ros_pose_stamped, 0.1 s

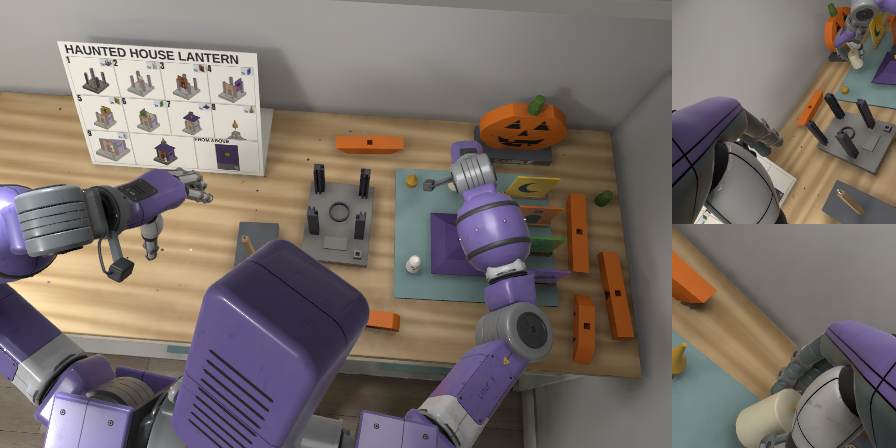R 693 -272 89, 2 -18 -98, 99 15 -1, 31, tips 15 23 124, 24 70 125, 6 69 125, -10 43 56. L 351 180 411, 0 0 -100, -91 42 0, 96, tips 15 12 123, 21 -106 124, 4 -106 125, -13 -107 122. Base. Camera 111 -113 1146, 36 8 -93, 20 -98 0
right_pose: {position: {x: 0.6928, y: -0.2724, z: 0.0893}, orientation: {x: 0.651, y: 0.754, z: -0.060, w: 0.065}}
right_gripper: {position: 0.0314}
right_thumb: {thumb_x: 0.0153, thumb_y: 0.0230, thumb_z: 0.1244}
right_index: {index_x: 0.0240, index_y: 0.0697, index_z: 0.1255}
right_middle: {middle_x: 0.0058, middle_y: 0.0692, middle_z: 0.1252}
right_ring: {ring_x: -0.0100, ring_y: 0.0429, ring_z: 0.0558}
left_pose: {position: {x: 0.3511, y: 0.1800, z: 0.4113}, orientation: {x: 0.538, y: -0.843, z: -0.003, w: 0.000}}
left_gripper: {position: 0.0960}
left_thumb: {thumb_x: 0.0150, thumb_y: 0.0120, thumb_z: 0.1231}
left_index: {index_x: 0.0211, index_y: -0.1057, index_z: 0.1242}
left_middle: {middle_x: 0.0040, middle_y: -0.1062, middle_z: 0.1253}
left_ring: {ring_x: -0.0125, ring_y: -0.1069, ring_z: 0.1215}
base: {forward: 0.0000, left: 0.0000, turn_left: 0.000}

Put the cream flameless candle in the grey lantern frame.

right_pose: {position: {x: 0.6860, y: -0.2595, z: 0.1113}, orientation: {x: 0.651, y: 0.754, z: -0.060, w: 0.065}}
right_gripper: {position: 0.0161}
right_thumb: {thumb_x: 0.0163, thumb_y: 0.0320, thumb_z: 0.1224}
right_index: {index_x: 0.0231, index_y: 0.0647, index_z: 0.1245}
right_middle: {middle_x: 0.0063, middle_y: 0.0642, middle_z: 0.1233}
right_ring: {ring_x: -0.0100, ring_y: 0.0432, ring_z: 0.0558}
left_pose: {position: {x: 0.3510, y: 0.1800, z: 0.4113}, orientation: {x: 0.538, y: -0.843, z: -0.003, w: 0.000}}
base: {forward: -0.0002, left: -0.0002, turn_left: 0.000}
